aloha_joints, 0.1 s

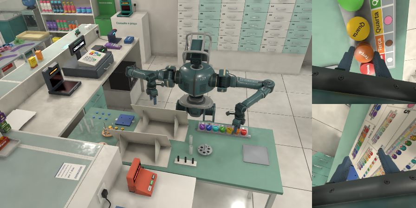R joints 136 78 -110 132 -66 102 -73, 292 -299 235, -1 1 -100, 78 62 0, 64. L joints 111 89 -125 131 -99 80 -72, 304 352 53, 0 1 -100, -90 44 1, 43. Torso joints 424. Base. Camera 1752 168 1335, -77 -23 -60, -25 97 -6
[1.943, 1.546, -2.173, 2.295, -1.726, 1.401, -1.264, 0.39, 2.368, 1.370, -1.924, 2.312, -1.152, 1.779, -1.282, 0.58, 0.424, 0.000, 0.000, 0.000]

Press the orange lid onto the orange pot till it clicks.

[1.933, 1.544, -2.179, 2.292, -1.735, 1.387, -1.262, 0.27, 2.368, 1.370, -1.924, 2.312, -1.152, 1.779, -1.282, 0.58, 0.424, 0.000, 0.000, 0.000]
